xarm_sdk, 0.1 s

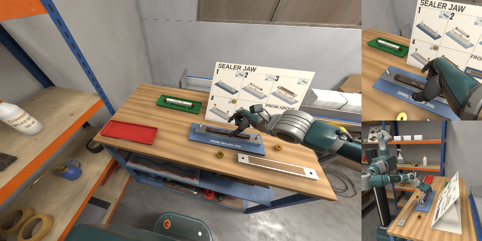R 502 -131 100, 2 50 -87, 100 -2 1, 45, tips 15 3 124, 15 84 125, 6 44 75, -10 40 66, -22 39 60. Base. Camera 129 12 519, 65 14 -75, 21 -98 0
arm.set_servo_cartesian([502.5, -130.8, 99.7, 179.5, -30.1, 89.1])
arm.set_gripper_position(403)
arm.move_thumb(14.9, 3.4, 124.4)
arm.move_index(15.0, 84.1, 125.3)
arm.move_middle(6.0, 43.6, 74.6)
arm.move_ring(-10.0, 40.2, 66.1)
arm.move_little(-21.7, 39.3, 59.9)
base.move(0.0, 0.0, 0.0)

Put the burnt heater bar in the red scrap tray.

arm.set_servo_cartesian([502.3, -131.1, 95.3, 179.6, -30.1, 89.0])
arm.set_gripper_position(267)
arm.move_thumb(14.9, 15.4, 124.4)
arm.move_index(15.0, 72.1, 125.3)
arm.move_middle(6.0, 43.5, 74.5)
arm.move_ring(-10.0, 39.6, 66.6)
arm.move_little(-21.0, 39.1, 60.4)
base.move(-0.1, 0.0, 0.0)
